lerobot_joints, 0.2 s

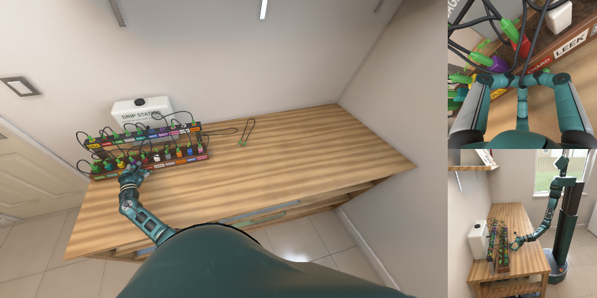R joints -43 19 73 -92 -30 -108, 605 305 44, 83 -1 -56, -53 -37 -77, 0, tips 0 -4 136, 7 4 138, -7 4 137. Torso joints 638. Base. Camera 104 -18 709, 62 -15 -77, -24 -97 0
{"j1.pos": -43.4, "j2.pos": 19.3, "j3.pos": 73.4, "j4.pos": -92.2, "j5.pos": -29.9, "j6.pos": -107.6, "grip.pos": 0, "thumb_x.pos": 0.0, "thumb_y.pos": -4.2, "thumb_z.pos": 136.4, "index_x.pos": 7.4, "index_y.pos": 4.3, "index_z.pos": 137.8, "middle_x.pos": -7.4, "middle_y.pos": 4.3, "middle_z.pos": 137.0, "t1.pos": 638.4, "forward.pos": 0.0, "left.pos": 0.0, "turn_left.pos": 0.0}

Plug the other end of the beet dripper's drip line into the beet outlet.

{"j1.pos": -43.8, "j2.pos": 17.0, "j3.pos": 76.7, "j4.pos": -91.7, "j5.pos": -29.6, "j6.pos": -107.9, "grip.pos": 0, "thumb_x.pos": 0.0, "thumb_y.pos": 4.7, "thumb_z.pos": 129.5, "index_x.pos": -8.1, "index_y.pos": -4.4, "index_z.pos": 125.2, "middle_x.pos": 5.8, "middle_y.pos": -3.3, "middle_z.pos": 126.0, "t1.pos": 638.4, "forward.pos": 0.0, "left.pos": 0.0, "turn_left.pos": 0.0}
